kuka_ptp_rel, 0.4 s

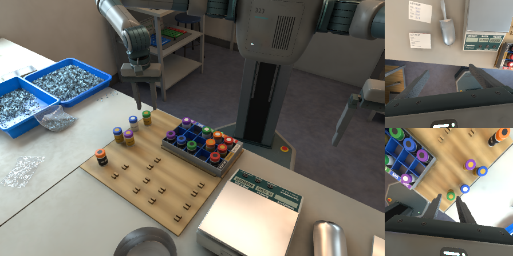R joints 108 65 -114 121 -87 80 34, 497 -367 100, 0 1 -100, 33 -94 -1, 46. L joints 106 49 -93 98 -78 97 -131, 608 309 237, 0 0 -100, 0 -100 0, 128. Torso joints 597. Base. Camera 1166 76 689, -69 -27 -67, -36 93 0

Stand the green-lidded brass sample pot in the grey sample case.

R: PTP_REL {A1 -0.55, A2 0.30, A3 -0.15, A4 -0.17, A5 -0.55, A6 -0.40, A7 -0.37}
L: PTP_REL {A1 0.02, A2 -0.01, A3 0.00, A4 0.04, A5 0.00, A6 0.01, A7 0.05}
